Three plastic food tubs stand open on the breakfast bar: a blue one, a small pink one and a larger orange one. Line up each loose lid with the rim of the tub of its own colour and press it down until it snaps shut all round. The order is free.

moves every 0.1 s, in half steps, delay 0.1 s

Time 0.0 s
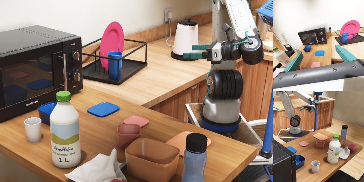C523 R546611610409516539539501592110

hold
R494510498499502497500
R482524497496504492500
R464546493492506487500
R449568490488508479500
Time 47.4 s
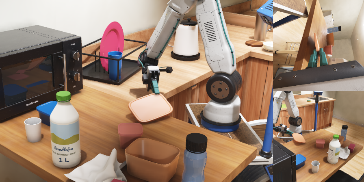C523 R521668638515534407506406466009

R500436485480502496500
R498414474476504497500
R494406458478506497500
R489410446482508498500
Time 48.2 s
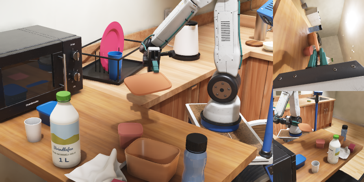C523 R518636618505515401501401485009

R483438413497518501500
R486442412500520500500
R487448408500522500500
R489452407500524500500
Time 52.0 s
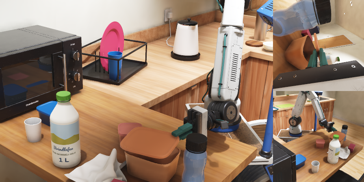C523 R528655522423509436493400495009

R499518502
R502514501
R508506502
R513502504
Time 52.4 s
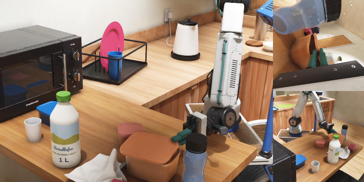C523 R528660523423508436493400495009

R518500503
R520500504
hold
R504500501500500500510
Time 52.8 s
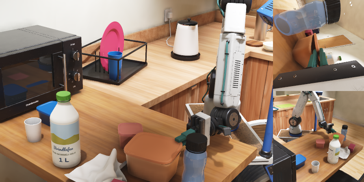C523 R531660524423508437493400495009

R500500500500500500507
hold
hold
hold
hold
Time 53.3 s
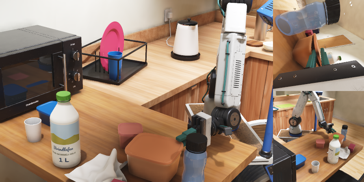C523 R532660524423508437493400495016

hold
hold
R503496503
R507494504501500498500
R510496507
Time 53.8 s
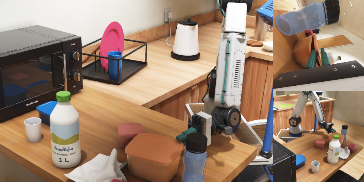C523 R532660524423509437493400495016

R513500510503502497500
R515500513503502497500
R517498514503502497500
R519500514503502497500
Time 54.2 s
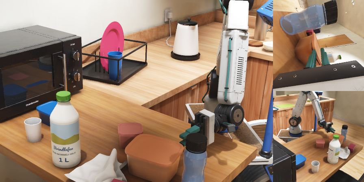C523 R535659526423511438491401493016

R519498514503502497500
R512492510507500492500
R505484506513500485500
R497478503517500480500
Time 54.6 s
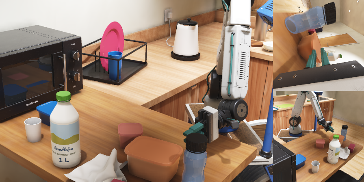C523 R538658529423518439486402489016

R489480501518500476495
R472486495520500475500
R457494489520500475492
R443500482518500476500
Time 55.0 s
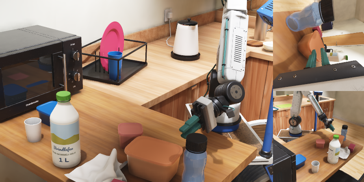C523 R534655528428540443469408475016

R436504478515500478500
R433508479517500480500
R439508481516500482500
R454504486510500487494
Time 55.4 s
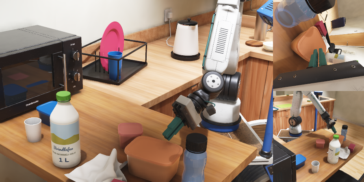C523 R520656524436558449455419464006

R471502491507500492500
R487500496504500495500
R494500498
hold
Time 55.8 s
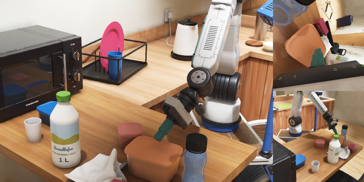C523 R514656522440564452450423460000

hold
hold
R492514493
R483528488
R485530489
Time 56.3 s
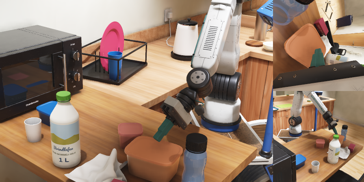C523 R513657521440564452450423460000

R493524496
R499522497
R500520500
R500526500
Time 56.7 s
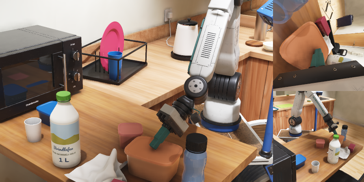C523 R511662520440564452450423461000

R500530500
hold
R500528500
hold
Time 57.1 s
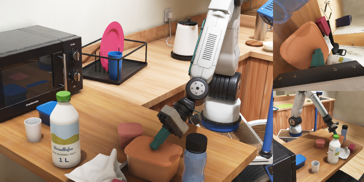C523 R511663520439562451451422462000

hold
R500532500
R500536500
hold
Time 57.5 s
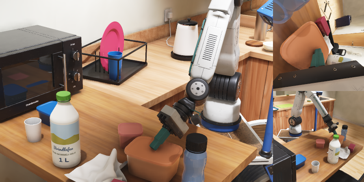C523 R511663520439562451451421462000

R498534499
hold
hold
R500518500
R500502500
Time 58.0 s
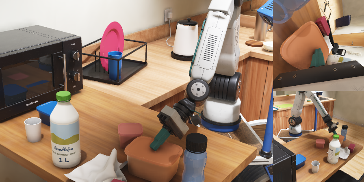C523 R511664520438562451452421462000

R500476500
R500448500503500497510
R501424503501500498508
R506418508501500498540
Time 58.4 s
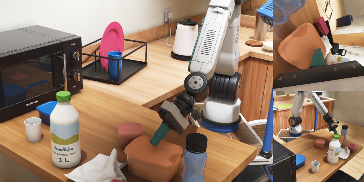C523 R511658520440564452450423460000

R517420526500500500540
R527426542500500500540
R532434552500500500540
R532446552502500501540
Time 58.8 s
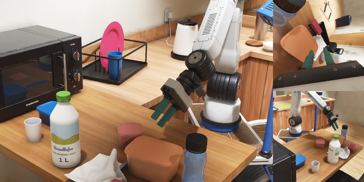C523 R515640525440564452450423460040

R527458542502500501540
R517472526500500500530
R508488513
hold
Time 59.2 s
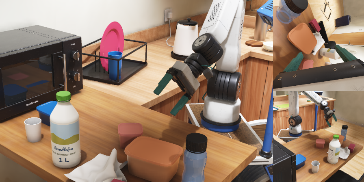C523 R520631534440564452450423460110

hold
hold
hold
hold
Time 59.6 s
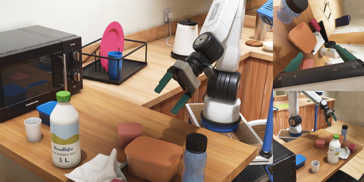C523 R521630535440564452450423460110

hold
hold
hold
hold
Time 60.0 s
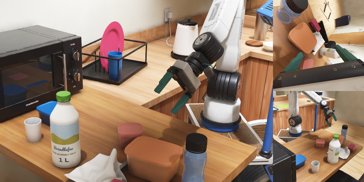C523 R521630535440564452450423460110

done
